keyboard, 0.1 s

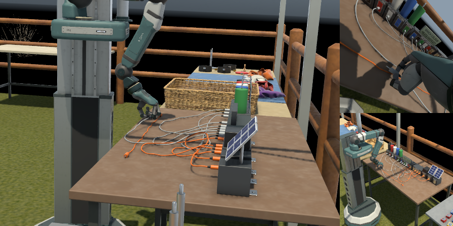R -70 475 2069, 0 100 6, 95 2 -31, 0, tips 18 38 105, 19 59 107, 6 44 63. Base. Camera 498, 1 21 98, 100 -4 0

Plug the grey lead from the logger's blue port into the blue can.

> d15 r9 i4 e4 j1
